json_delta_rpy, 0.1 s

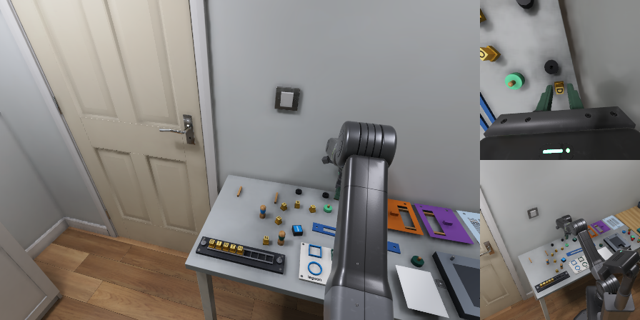R 705 292 829, 5 7 -100, 94 33 7, 28. Base. Camera -105 64 1507, 58 58 -57, 71 -71 0

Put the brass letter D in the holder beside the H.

{"arm": {"position": {"x": 0.1, "y": -0.2, "z": -0.7}, "grip": 0.00}}
